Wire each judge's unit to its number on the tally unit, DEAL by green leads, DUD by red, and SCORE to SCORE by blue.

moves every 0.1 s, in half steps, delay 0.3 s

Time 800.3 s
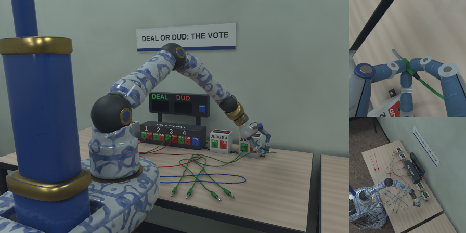C512 R586606542560580497420560504009t500488643i513505644m488504644e494505510

R401498550499456506500
R399498551499456506500
R402500551499454506500
R403502550499452506500t500499500
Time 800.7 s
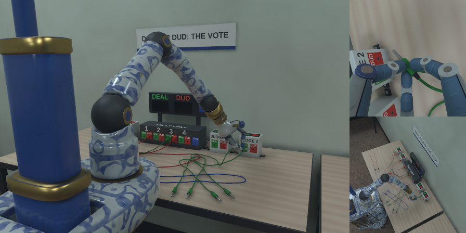C512 R563606553555582516421557477009t500488644i513505644m488505644e483496510

R405500549498454504500
R402500551498454504500
R403500550499452503500
R405500549500452500500m513499493
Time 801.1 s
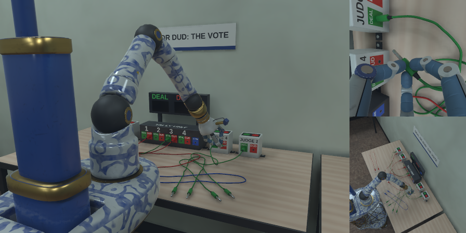C512 R542606565544584532433555450010t500488644i513505644m488505644e476491508

R402500549503454498500
R401502550508456497500
R401502550514458495500i486499493e428512523
R398504549521466492500e400526531
